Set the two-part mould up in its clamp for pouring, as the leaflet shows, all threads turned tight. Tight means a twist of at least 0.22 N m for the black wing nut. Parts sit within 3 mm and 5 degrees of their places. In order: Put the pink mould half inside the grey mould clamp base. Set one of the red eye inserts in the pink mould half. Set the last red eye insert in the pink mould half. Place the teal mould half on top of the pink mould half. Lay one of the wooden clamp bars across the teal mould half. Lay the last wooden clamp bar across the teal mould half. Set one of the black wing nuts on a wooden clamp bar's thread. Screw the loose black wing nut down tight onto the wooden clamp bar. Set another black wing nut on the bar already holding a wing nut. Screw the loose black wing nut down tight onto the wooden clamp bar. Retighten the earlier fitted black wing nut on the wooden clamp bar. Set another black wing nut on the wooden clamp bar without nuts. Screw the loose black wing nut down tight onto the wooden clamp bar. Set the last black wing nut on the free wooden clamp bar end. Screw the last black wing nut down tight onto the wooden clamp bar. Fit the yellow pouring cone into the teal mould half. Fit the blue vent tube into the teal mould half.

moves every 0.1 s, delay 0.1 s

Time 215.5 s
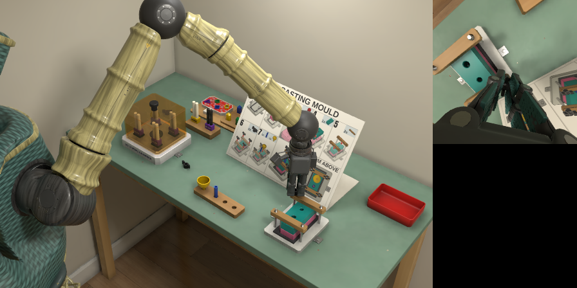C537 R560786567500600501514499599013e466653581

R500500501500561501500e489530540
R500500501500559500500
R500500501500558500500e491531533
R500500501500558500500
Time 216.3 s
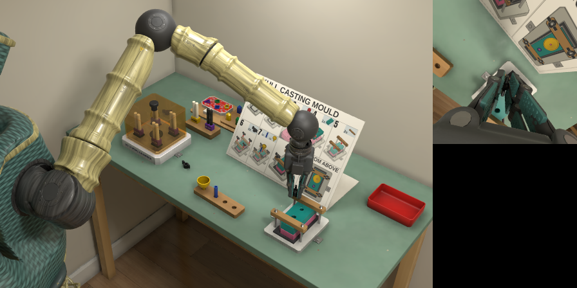C537 R560786567500600501595500469013e459677610

R499500500499555500500e495526518
R499500500500551501500
R499500500500532501500e499516509
R499500500500512500500
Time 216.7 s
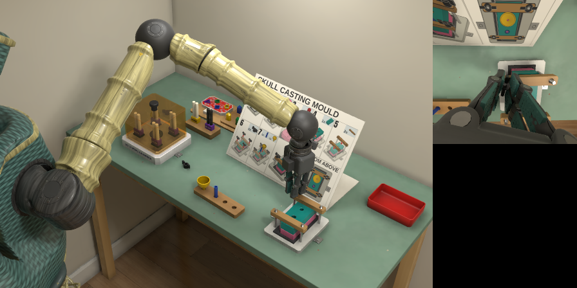C537 R560786567500600500544500410013e458688617

hold
hold
R499500500500499500533
hold
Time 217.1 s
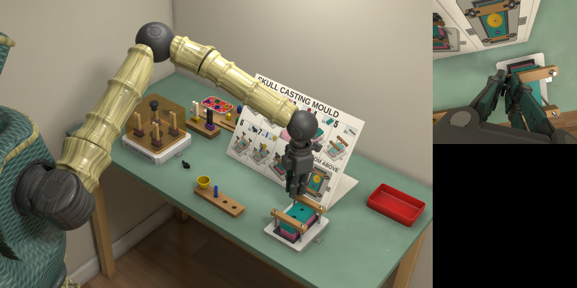C537 R560786567500600500533500406013e457690618

hold
hold
hold
hold
